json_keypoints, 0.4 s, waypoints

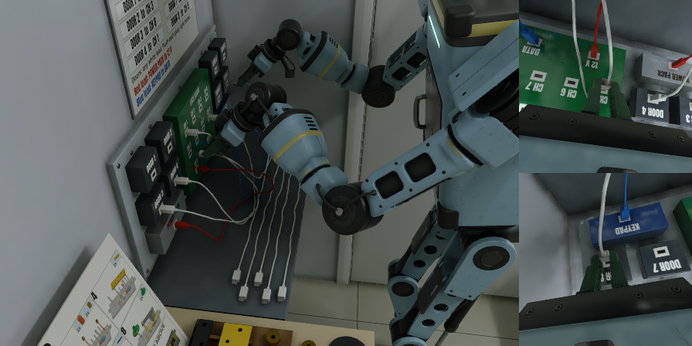R 581 -357 995, 71 -1 -71, 1 100 0, 15. L 583 34 996, 71 -1 -71, 1 100 0, 15. Base. Camera 264 961 1630, 17 -79 -59, -98 -17 -5
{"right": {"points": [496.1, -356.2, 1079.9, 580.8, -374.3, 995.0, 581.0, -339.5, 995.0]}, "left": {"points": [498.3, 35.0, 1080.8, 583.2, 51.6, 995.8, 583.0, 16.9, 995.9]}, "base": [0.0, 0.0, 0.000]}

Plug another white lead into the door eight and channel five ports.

{"right": {"points": [512.1, -354.6, 1079.8, 596.8, -366.1, 995.0, 597.2, -346.1, 995.0]}, "left": {"points": [508.5, 34.7, 1078.8, 593.3, 44.0, 993.8, 593.2, 24.0, 993.8]}, "base": [-0.1, 0.0, 0.000]}
